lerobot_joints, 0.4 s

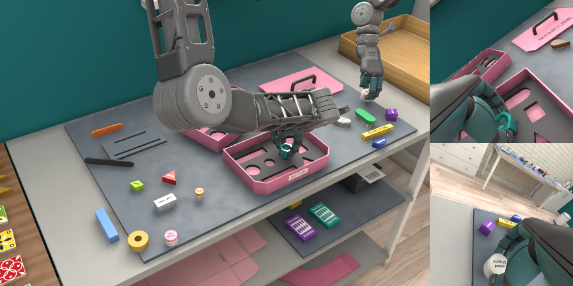R joints -12 79 -60 107 85 -51 -135, 49 -397 813, -1 0 -100, -87 50 0, 31, tips 16 23 125, 24 70 126, 6 70 125, -10 43 55. L joints -39 17 -71 94 -75 -68 98, -26 -24 809, 0 -2 -100, -100 0 0, 27, tips 15 -26 124, 23 -68 126, 6 -67 125, -10 -42 56. Torso joints 533. Base. Camera -685 594 1560, 66 -40 -64, -52 -86 0
{"right_j1.pos": -12.0, "right_j2.pos": 79.0, "right_j3.pos": -59.7, "right_j4.pos": 106.6, "right_j5.pos": 85.4, "right_j6.pos": -50.6, "right_j7.pos": -135.4, "right_grip.pos": 33, "right_thumb_x.pos": 15.8, "right_thumb_y.pos": 23.4, "right_thumb_z.pos": 124.5, "right_index_x.pos": 24.3, "right_index_y.pos": 69.8, "right_index_z.pos": 125.6, "right_middle_x.pos": 6.2, "right_middle_y.pos": 69.7, "right_middle_z.pos": 125.4, "right_ring_x.pos": -9.9, "right_ring_y.pos": 42.8, "right_ring_z.pos": 55.3, "left_j1.pos": -39.4, "left_j2.pos": 16.7, "left_j3.pos": -71.2, "left_j4.pos": 94.2, "left_j5.pos": -74.6, "left_j6.pos": -67.9, "left_j7.pos": 98.2, "left_grip.pos": 28, "left_thumb_x.pos": 15.3, "left_thumb_y.pos": -25.9, "left_thumb_z.pos": 124.3, "left_index_x.pos": 23.2, "left_index_y.pos": -67.6, "left_index_z.pos": 125.6, "left_middle_x.pos": 6.4, "left_middle_y.pos": -67.4, "left_middle_z.pos": 125.0, "left_ring_x.pos": -10.1, "left_ring_y.pos": -42.1, "left_ring_z.pos": 56.1, "t1.pos": 532.9, "forward.pos": 0.0, "left.pos": 0.0, "turn_left.pos": 0.0}

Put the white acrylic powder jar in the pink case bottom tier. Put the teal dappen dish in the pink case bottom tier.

{"right_j1.pos": -12.1, "right_j2.pos": 79.1, "right_j3.pos": -59.8, "right_j4.pos": 106.6, "right_j5.pos": 85.4, "right_j6.pos": -50.5, "right_j7.pos": -135.4, "right_grip.pos": 17, "right_thumb_x.pos": 17.1, "right_thumb_y.pos": 35.5, "right_thumb_z.pos": 122.2, "right_index_x.pos": 23.4, "right_index_y.pos": 64.6, "right_index_z.pos": 124.3, "right_middle_x.pos": 6.1, "right_middle_y.pos": 63.6, "right_middle_z.pos": 123.7, "right_ring_x.pos": -9.9, "right_ring_y.pos": 42.0, "right_ring_z.pos": 55.8, "left_j1.pos": -38.1, "left_j2.pos": 16.7, "left_j3.pos": -71.8, "left_j4.pos": 92.5, "left_j5.pos": -73.8, "left_j6.pos": -67.5, "left_j7.pos": 99.7, "left_grip.pos": 13, "left_thumb_x.pos": 16.0, "left_thumb_y.pos": -38.3, "left_thumb_z.pos": 120.8, "left_index_x.pos": 22.5, "left_index_y.pos": -61.1, "left_index_z.pos": 124.2, "left_middle_x.pos": 6.1, "left_middle_y.pos": -60.9, "left_middle_z.pos": 122.9, "left_ring_x.pos": -10.1, "left_ring_y.pos": -42.1, "left_ring_z.pos": 56.0, "t1.pos": 532.8, "forward.pos": 0.1, "left.pos": 0.1, "turn_left.pos": 0.0}
